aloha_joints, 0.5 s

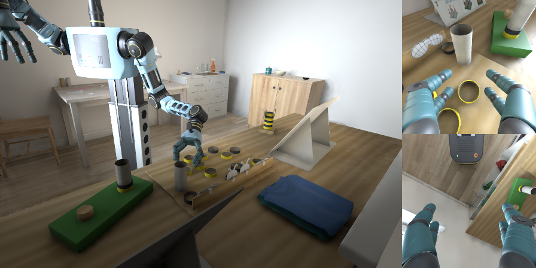R joints 130 1 -114 67 -45 88 146, 474 29 425, 0 0 -100, 0 100 0, 112, tips 19 -66 131, 19 66 131, -19 66 131, -19 -66 131. L joints -23 1 63 102 68 -66 23, 291 547 61, 79 5 -61, 6 -100 0, 58, tips 19 37 131, 19 -37 131, -19 -37 131, -19 37 131. Torso joints 740. Base. Camera 959 823 478, -88 -28 -39, -32 95 3
[-0.407, 0.015, 1.103, 1.788, 1.180, -1.145, 0.405, 0.52, 0.019, 0.037, 0.131, 0.019, -0.037, 0.131, -0.019, -0.037, 0.131, -0.019, 0.037, 0.131, 2.270, 0.016, -1.997, 1.172, -0.778, 1.539, 2.556, 1.00, 0.019, -0.066, 0.131, 0.019, 0.066, 0.131, -0.019, 0.066, 0.131, -0.019, -0.066, 0.131, 0.740, 0.000, 0.000, 0.000]

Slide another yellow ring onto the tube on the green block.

[-0.375, 0.021, 1.080, 1.695, 1.179, -1.101, 0.338, 0.49, 0.019, 0.036, 0.131, 0.019, -0.036, 0.131, -0.019, -0.036, 0.131, -0.019, 0.036, 0.131, 2.271, 0.017, -1.996, 1.172, -0.777, 1.539, 2.556, 1.00, 0.019, -0.066, 0.131, 0.019, 0.066, 0.131, -0.019, 0.066, 0.131, -0.019, -0.066, 0.131, 0.740, 0.000, 0.000, 0.000]
